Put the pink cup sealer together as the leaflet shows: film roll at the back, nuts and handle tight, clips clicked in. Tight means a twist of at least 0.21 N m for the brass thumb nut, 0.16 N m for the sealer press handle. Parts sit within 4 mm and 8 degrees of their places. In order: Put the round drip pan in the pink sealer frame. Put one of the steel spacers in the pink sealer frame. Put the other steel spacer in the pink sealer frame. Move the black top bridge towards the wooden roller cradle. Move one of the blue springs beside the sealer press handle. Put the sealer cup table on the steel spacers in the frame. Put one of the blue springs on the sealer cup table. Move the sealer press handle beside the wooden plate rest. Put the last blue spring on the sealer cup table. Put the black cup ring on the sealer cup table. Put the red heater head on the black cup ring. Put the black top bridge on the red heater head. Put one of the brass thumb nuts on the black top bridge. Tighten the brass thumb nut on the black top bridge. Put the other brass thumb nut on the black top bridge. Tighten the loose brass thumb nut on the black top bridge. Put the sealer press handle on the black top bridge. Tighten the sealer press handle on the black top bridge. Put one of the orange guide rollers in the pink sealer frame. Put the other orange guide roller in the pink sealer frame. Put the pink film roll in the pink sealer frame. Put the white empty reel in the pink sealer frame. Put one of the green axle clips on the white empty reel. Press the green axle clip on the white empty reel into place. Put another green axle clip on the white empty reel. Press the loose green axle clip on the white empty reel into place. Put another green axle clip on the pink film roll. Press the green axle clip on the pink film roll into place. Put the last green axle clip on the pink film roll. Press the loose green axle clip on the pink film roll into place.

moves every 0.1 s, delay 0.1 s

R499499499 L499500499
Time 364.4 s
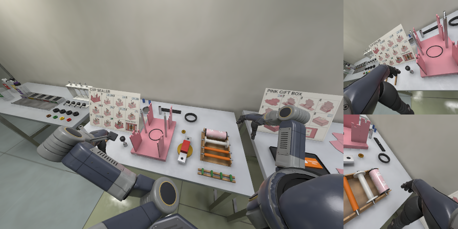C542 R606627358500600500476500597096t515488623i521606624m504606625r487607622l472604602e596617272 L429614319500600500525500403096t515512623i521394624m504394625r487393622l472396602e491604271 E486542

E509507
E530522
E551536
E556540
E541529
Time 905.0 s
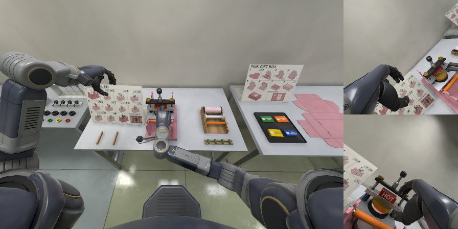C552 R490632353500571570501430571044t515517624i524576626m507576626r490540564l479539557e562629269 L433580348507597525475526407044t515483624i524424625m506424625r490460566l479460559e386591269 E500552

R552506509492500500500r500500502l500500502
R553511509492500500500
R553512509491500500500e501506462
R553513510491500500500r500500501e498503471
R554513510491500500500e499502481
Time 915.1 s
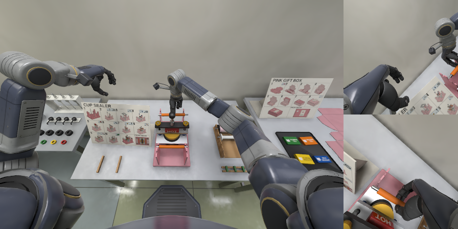C552 R501643358500581441501559581012t515533624i524560626m507561625r490543556l478542551e557591311 L433580348507597525475526407044t515483624i524424625m506424625r490460566l479460559e386591268 E500552

R500523498
R501511499
hold
hold
Rt504522492
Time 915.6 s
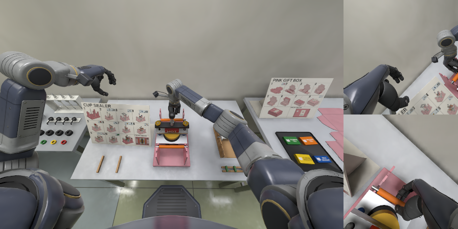C552 R500651358500581442501558581012t515533624i524560626m507561625r490543556l478542551e556593310 L433580348507597525475526407044t515483624i524424625m506424625r490460566l479460559e385591268 E500552

hold
hold
R502499499
R503499499
hold
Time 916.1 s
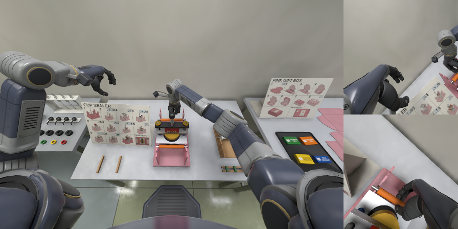C552 R500651358500581442501558581012t515533624i524560626m507561625r490543556l478542551e556593310 L433580348507597525475526407044t515483624i524424625m506424625r490460566l479460559e385591268 E500552

hold
hold
R501500499
R501502498500501500500
R501504498
R500505499500501501500
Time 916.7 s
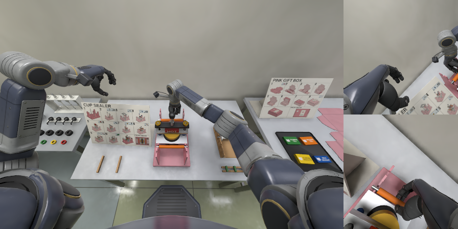C552 R501653358499581442502558581012t515533624i524560626m507561625r490543556l478542551e556594309 L433580348507597525475526407044t515483624i524424625m506424625r490460566l479460559e385591268 E500552

R500505499
R501504499
R501504499
R501505498
R501505498
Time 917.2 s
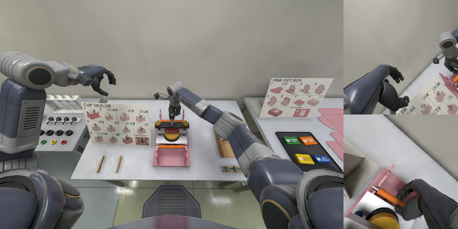C552 R500656358498581441502559581012t515533624i524560626m507561625r490543556l478542551e556595309 L433580348507597525475526407044t515483624i524424625m506424625r490460566l479460559e385591268 E500552

R501505499
R501504499
R501502499
hold
hold
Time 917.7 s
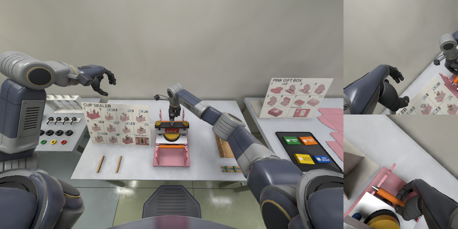C552 R501658358498581442502559581012t515533624i524560626m507561625r490543556l478542551e555596308 L433580348507597525475526407044t515483624i524424625m506424625r490460566l479460559e385591268 E500552

Rt503517494i498489496m499491496
R502499499t501507498i499496499m500497499
Rt500499500i500501500m500501500
R501496500t500498500i500502500m500502500
R501484506t500497500i500503500m500503500
R501470513t500496500i500504500m500504500
R502459511t500495500i500506499m500505499r500499502l500499501e497476512
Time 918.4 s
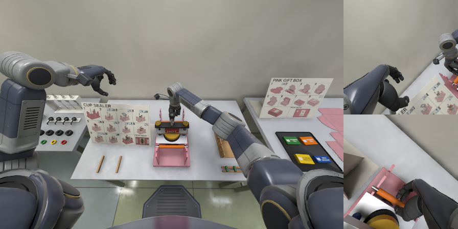C552 R501654360498581442502558581019t515530624i524563626m507564626r490543556l478542551e554592310 L433580348507597525475526407044t515483624i524424625m506424625r490460566l479460559e385591268 E500552

R503452506r500498506l500498505
R509450501501500500500i500503500m499502500r500498504l500499504
R518455498502500500500r500497504l500500504
R534472497504500500500r500498504l501499504
R547490496505500500500l501499504
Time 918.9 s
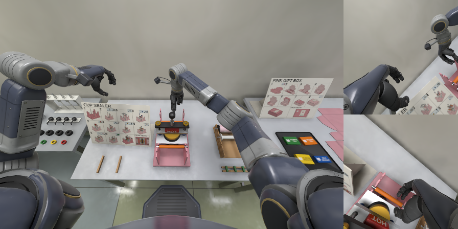C552 R506630363498583444502556583028t515526624i524569626m506568625r490540561l478540556e564585313 L433580348507597525475526407044t515483624i524424625m506424625r490460566l479460559e386591268 E500552

R553503496505499500500e543511486
R553508496505499500500r500501501e541511483
R552509496505500500500r500501501l500500501e538513479
R551509496506500500500r500501501e535513477
R551508496506499499500r500500501
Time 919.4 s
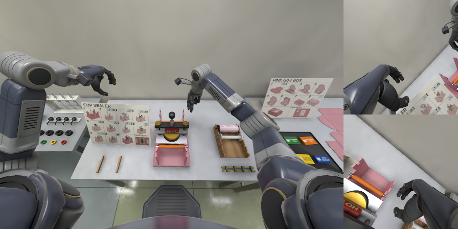C552 R534632362498588453502547588028t515526624i524569626m506568625r490540565l479539559e586592302 L432580348507597525475526407044t515483624i524424625m506424625r490460566l479460559e385591268 E500552

R552508496506499499500r500500501
R552509496506500500500
R552509496506500500500e525508472
R551509496506499500500
R551509496506499500500
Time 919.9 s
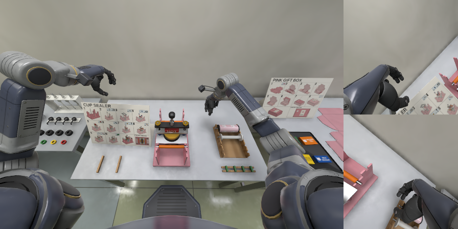C552 R562637361499593464501536593028t515526624i524569626m506568625r490540566l479539560e601598286 L432580348507597525475526407044t515483624i524424625m506424625r490460566l479460559e385591268 E500552

R551509496506500500500
R551510496506500499500e514506474
R550514496505500499500e511505476
R547520496505500500500e506508478
R540529497505500500500e501511481
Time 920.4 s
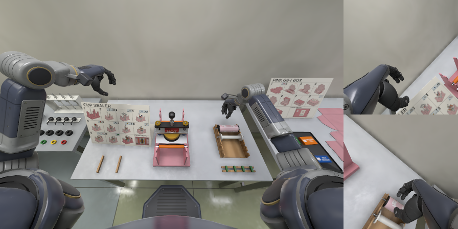C552 R590644360500596474500526596028t515526624i524569626m506568625r490540566l479539560e607603272 L432580348507597525475526407044t515483624i524424625m506424625r490460566l479460559e385591269 E500552

R532537497504500500500e497513485
R521542498503500499500e493513490
R511542498502500499500e491512495
R504534499
R501523499
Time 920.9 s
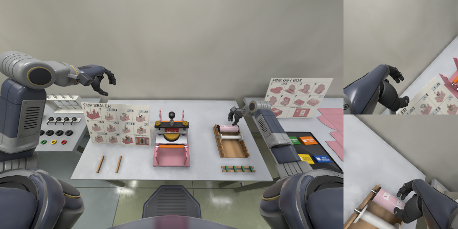C552 R603665359500598479500521598028t515526624i524569626m506568625r490540566l479539560e604609267 L432580348507597525475525407044t515483624i524424625m506424625r490460566l479460559e385591269 E500552

R500511499
hold
hold
hold
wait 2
R498500499
